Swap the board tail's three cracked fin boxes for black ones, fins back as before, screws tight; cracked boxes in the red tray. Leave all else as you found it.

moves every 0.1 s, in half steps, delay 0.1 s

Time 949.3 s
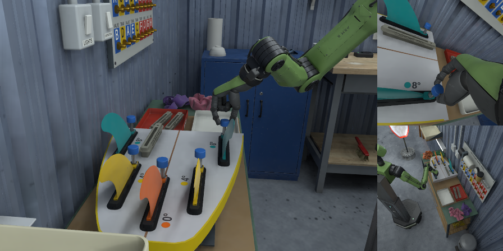C522 R528584470500600500418500558007t507531624i523562626m507544570r490542562e593560511

Rt510511497
hold
Rt503498500i499502500
Rt501495500i499505500
Rt499496500i500504500
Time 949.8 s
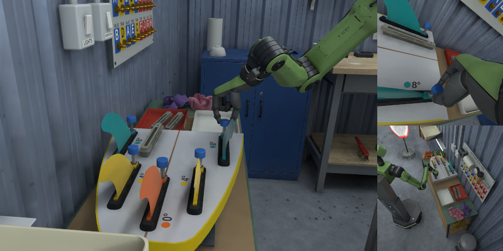C522 R528584470500600500418500558011t516528625i515564626m507543570r490542562e593560511

Rt493498500i506502500
Rt486503500i512497500
Rt484507500i514493500
Rt490508499i510492499
Rt499509499i502492499
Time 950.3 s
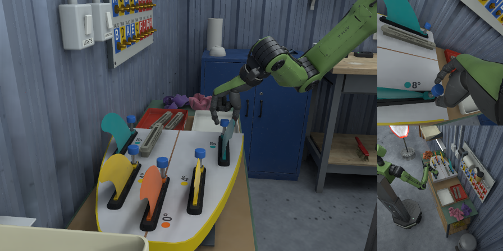C522 R528584470500600500418500558010t500528625i529563626m507544570r490542562e593560511

Rt506511499i496490498
Rt509511499i494489497
Rt509506500i494492498
Rt509505499i494492497
Rt510505499i494492497
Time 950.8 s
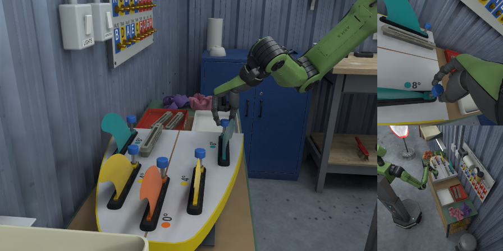C522 R528584470500600500418500558001t502535624i529559626m507544570r490542562e593560511

Rt510506498i494492496
Rt511507498i494492496
Rt512508497i494491496
Rt511510497i494490497
Rt510511497
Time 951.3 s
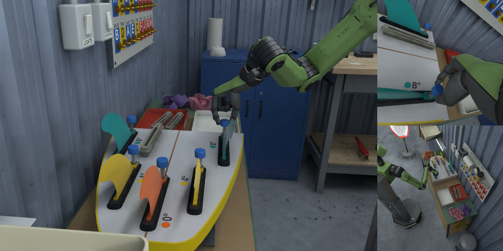C522 R528584470500600500418500558009t510530624i520563626m507544570r490542562e593560511

Rt508512497i498489497
Rt503499500i498501500
Rt502496500i499504500
Rt501495499i499504499
Rt496497499i503503499
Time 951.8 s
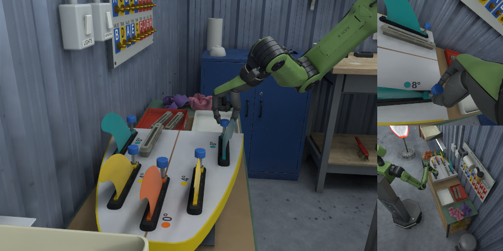C522 R528584470500600500418500558013t516527625i515566626m507544570r490542562e593560511

Rt489501500i510500500
Rt484506500i514495500
Rt486508500i513493500
Rt494508500i505492500
Rt504510500i498490499
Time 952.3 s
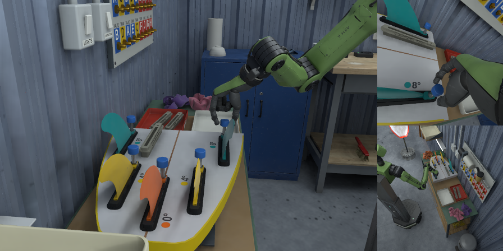C522 R528584470500600500418500558008t499530624i531562625m507544570r490542562e593560511

Rt509511499i493488497
Rt510507499i494491497
Rt509505499
Rt509505499i495492497
Rt510506499i494492497
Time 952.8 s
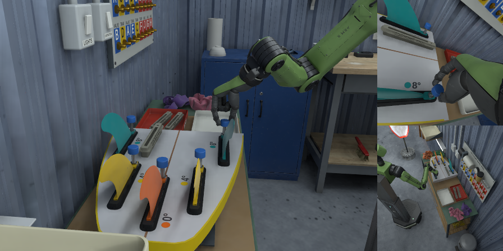C522 R528584470500600500418500558001t503535624i528559626m507544570r490542562e593560511

Rt511506498i494492496
Rt511507497i493492496
Rt512509497i494491496
Rt511510497i495490497
Rt509511497i497489497
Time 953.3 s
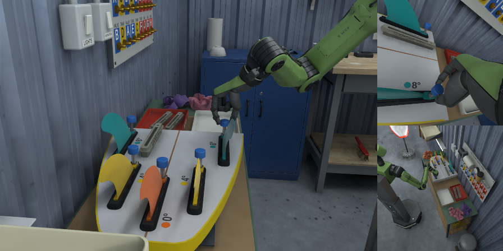C522 R528584470500600500418500558009t510529624i520563625m507544570r490542562e593560511

Rt504511497i499489497
Rt503506498i500494498
Rt502498499i500502499
Rt502496500i499505500
hold
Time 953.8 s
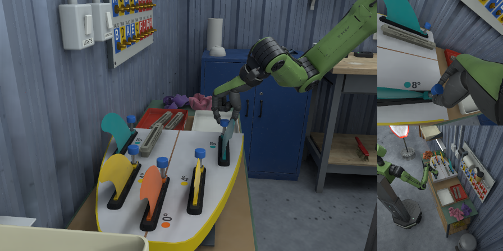C522 R528584470500600500418500558012t515527624i515565625m507544570r490542562e593560511

Rt500498500
Rt499499500i500501500
Ri501500500
Rt500501500i501500500
Rt499500500i500501500m500500502r500499502
Rm500499503r500499504
Rt499501500i499498500m500500504r500499504
Rt500505500i500495500
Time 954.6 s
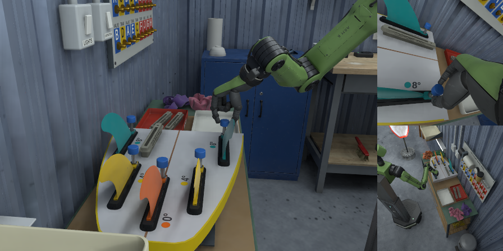C522 R528584470500600500418500558017t515524624i515570626m507543572r490541564e593560511

Ri500494500
Rt500504500i500494500
Rt500501500i500498500
Rt500505499i501494498m500500499r500500499
Rt501509498i502490497m500500497r500500497
Rt501510497i502490497
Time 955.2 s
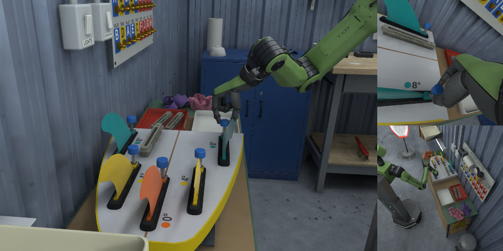C522 R528584470500600500418500558011t515528624i515564626m507543573r490541565e593560511

Rt501511497i502489497m500500497r500500497
Ri501489497m500500497r500500497
Rm500500497r500500497
Rm500500497r500500497
hold
Rm500500497r500501497
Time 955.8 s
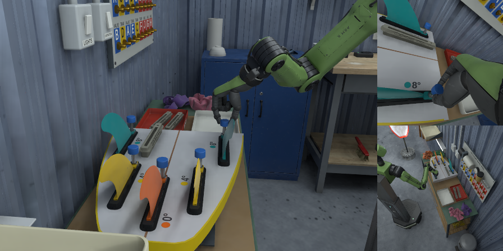C522 R528584470500600500418500558010t515528624i515564625m507544568r490541560e593560511

hold
Rm500500497r500501498
hold
Rm500501498r500501499
hold
hold
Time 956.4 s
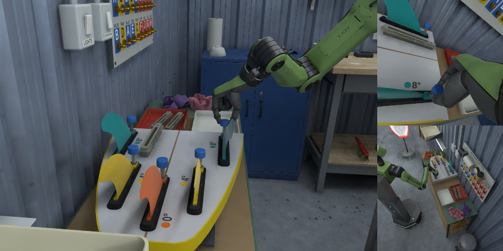C522 R528584470500600500418500558011t515528624i515564625m507545563r490543556e593560511

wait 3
Rt500508498i501492498m500500501r500500501
Rt500498500i500502500m500500502r500499502
Rt500495500i501505500m500500503
Rt495497500i505503500r500499502
Rt489500500i511500500m500500502r500500502
Rt485505500i513495500m500500502r500500502
Rt488507500i511493500
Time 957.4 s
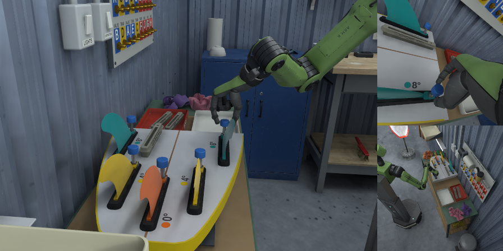C522 R528584470500600500418500558016t507525624i524567626m507545567r490542559e593560511

Rt496509500i504492500m500500502r500500501
Rt504510499i497490498r500500501
Rt509512499i493488497r500500501
Rt510506499i494491497r500500501
Ri495492497
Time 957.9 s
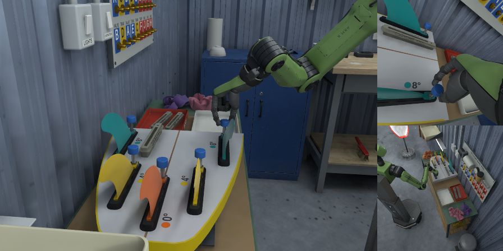C522 R528584470500600500418500558001t502535624i528559626m507545569r490542561e593560511

Rt510505499i495492497m500500501
Rt510506499i494492497
Rt510507498i493492496
Rt511508498i494492496r500500501
Rt511509497i494491496
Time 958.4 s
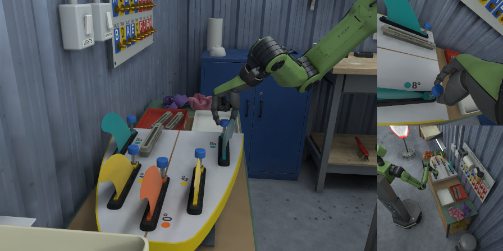C522 R528584470500600500418500558007t507531624i523562626m507545570r490542562e593560511

Rt510510497i495490497
Rt509511497
Rt503499500i497500500
Rt502497500i499503500
Rt501495500i500504500
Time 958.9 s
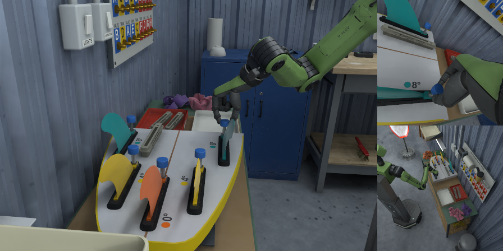C522 R528584470500600500418500558012t514528625i515565626m507545570r490542562e593560511

Rt498497500i503503500
Rt491500500i508500500
Rt486504500i513496500
Rt487507500i513493500
Rt493508499i507493499
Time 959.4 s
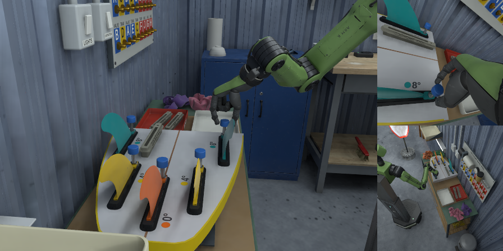C522 R528584470500600500418500558012t501528625i529564626m507545570r490542562e593560511

Rt501509499i499491498
Rt507511499i494489497
Rt509511499i494489497
Rt509506500i495492498
Rt510506499
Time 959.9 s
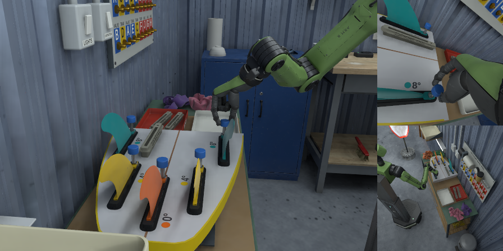C522 R528584470500600500418500558001t502535624i528559626m507545570r490542562e593560511

Rt510505499i494492497
Rt511506498i494492496
Rt511507498i493492496
Rt512508497i494491496
Ri495490497
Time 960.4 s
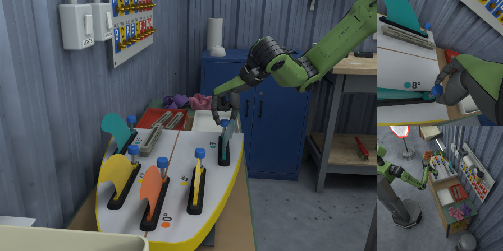C522 R528584470500600500418500558008t508531624i522562626m507545570r490542562e593560511

Rt509511497i496489497
Rt508511497
Rt503498500i498502500
Rt501495500i499505500
Rt499496500i501504500
